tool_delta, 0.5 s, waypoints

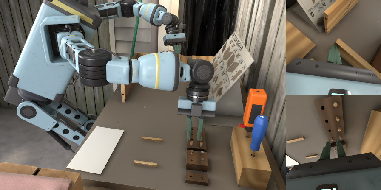R 161 473 625, -4 97 -25, 98 -1 -18, 20. L 188 414 1239, 19 80 -57, -95 0 -33, 0. Base. Camera 551, 0 46 89, 100 0 0

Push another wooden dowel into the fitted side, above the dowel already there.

R507497519500500500500 L500500500 B500500500
